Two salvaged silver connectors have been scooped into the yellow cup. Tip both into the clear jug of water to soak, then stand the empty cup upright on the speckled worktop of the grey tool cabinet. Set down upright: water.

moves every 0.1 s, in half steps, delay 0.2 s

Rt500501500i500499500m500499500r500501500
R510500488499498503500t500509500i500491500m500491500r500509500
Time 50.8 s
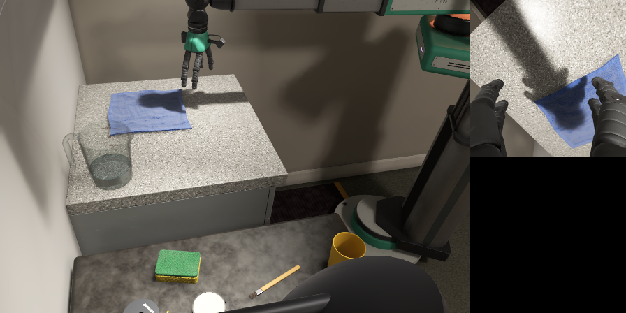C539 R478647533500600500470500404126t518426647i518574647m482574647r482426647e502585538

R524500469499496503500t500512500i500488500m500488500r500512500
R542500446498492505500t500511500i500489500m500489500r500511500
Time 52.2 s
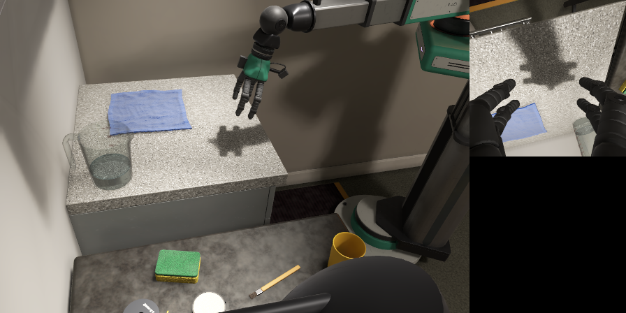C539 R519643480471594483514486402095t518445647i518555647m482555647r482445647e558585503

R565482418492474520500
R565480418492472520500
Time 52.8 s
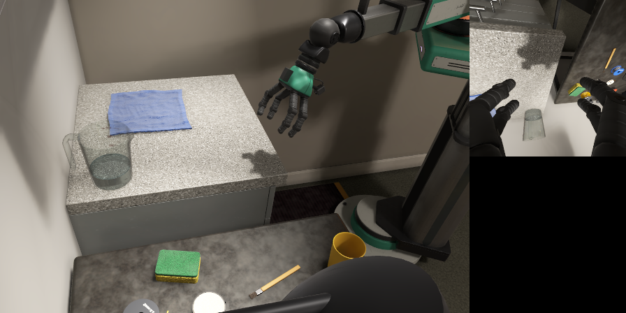C539 R540637452458584465546486412095t518445647i518556647m482556647r482445647e585585489

R562478417493474517500
R562478417493474517500
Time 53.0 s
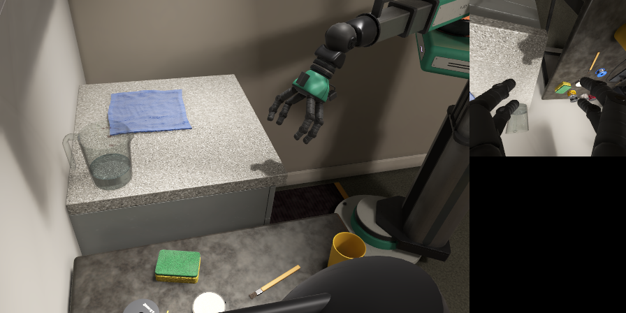C539 R547634443456580459556488418095t518445647i518556647m482556647r482445647e592585485

R564478416493476517500
R564478416492478515500
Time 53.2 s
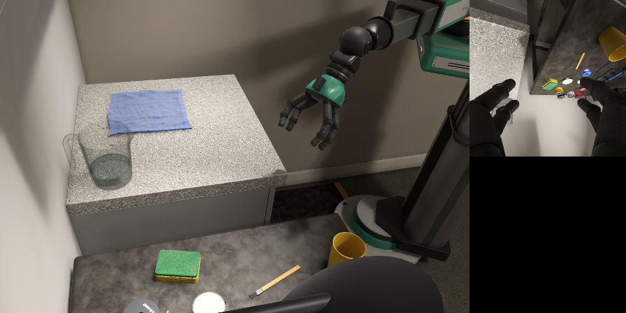C539 R554632433455576453564490424095t518445647i518556647m482556647r482445647e599585480

R564480416494478514500
R562480417494478514500
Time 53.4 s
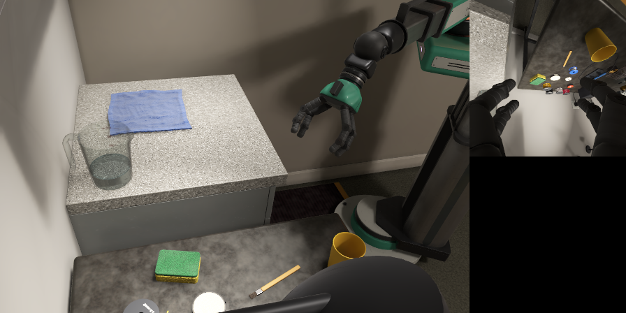C539 R561629424455572447571493430095t518445647i518556647m482556647r482445647e606585475

R561480415493480513500
R560482418494484510500
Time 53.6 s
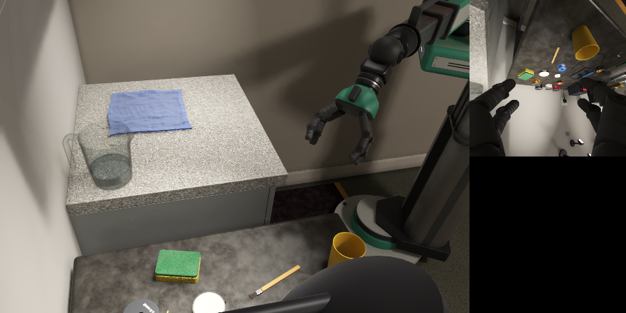C539 R568627414456568442577495436095t518445647i518556647m482556647r482445647e611585470

R558486422496486509500
R550488432498488508500
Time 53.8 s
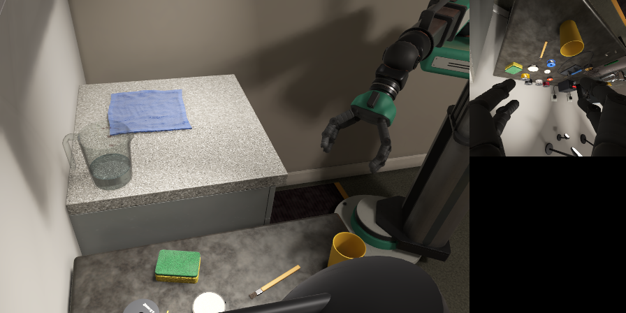C539 R575625405457565438581497441095t518445647i518556647m482556647r482445647e617585464

R541490444497490506500
R527492465497492504500
